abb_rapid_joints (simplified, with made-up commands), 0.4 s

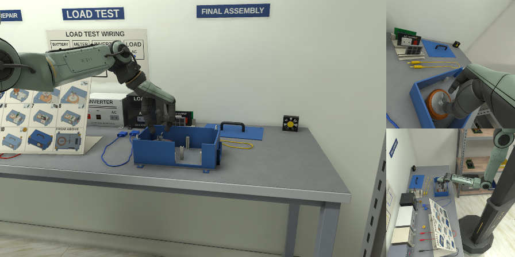R joints -46 -5 100 -26 -68 45, 441 279 101, 0 0 -100, 100 9 0, 14, tips 19 33 149, 20 80 150, 8 52 89, -14 48 80. Torso joints 830. Base. Camera 320 -611 381, 24 92 -30, 97 -25 0
MoveAbsJ [-46.2,-4.8,100.3,-25.5,-68.3,45.0], v10, fine, tool0;
g_MoveTo 14.1;
Set_thumb [19.0,32.7,148.7];
Set_index [20.3,79.7,150.2];
Set_middle [7.6,52.0,89.0];
Set_ring [-13.9,48.0,79.6];
Set_torso [829.9];
Set_base [0.0,0.0,0.0];

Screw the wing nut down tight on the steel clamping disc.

MoveAbsJ [-38.1,-6.8,102.3,-7.1,-58.9,12.0], v200, fine, tool0;
g_MoveTo 13.5;
Set_thumb [18.3,32.4,148.8];
Set_index [20.3,79.8,149.4];
Set_middle [7.4,52.2,89.2];
Set_ring [-13.9,48.0,79.7];
